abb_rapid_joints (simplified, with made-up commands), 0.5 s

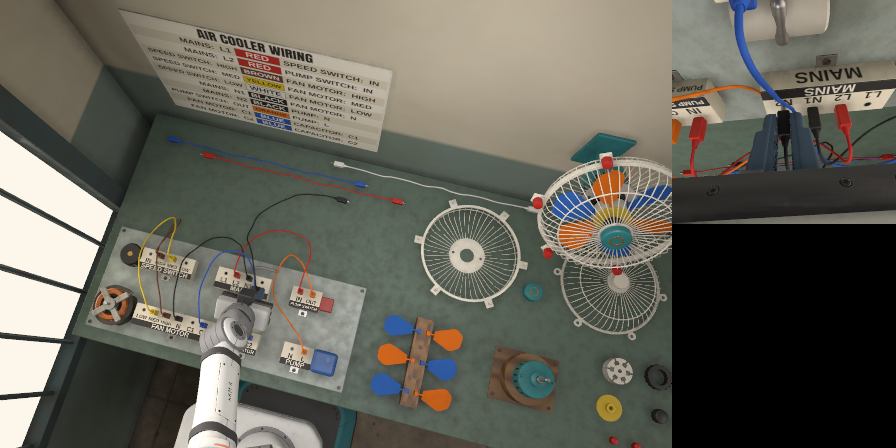R joints -22 -10 141 -33 21 51, 432 99 70, 54 0 -84, 2 100 1, 11. Torso joints 353. Base. Camera 313 -116 1255, 26 6 -96, 24 -97 0
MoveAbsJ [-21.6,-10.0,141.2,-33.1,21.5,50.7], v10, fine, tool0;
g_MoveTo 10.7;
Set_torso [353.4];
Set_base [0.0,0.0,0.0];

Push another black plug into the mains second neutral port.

MoveAbsJ [-18.7,-6.0,138.5,-32.1,19.2,47.6], v60, fine, tool0;
g_MoveTo 0.0;
Set_base [0.1,0.0,0.0];
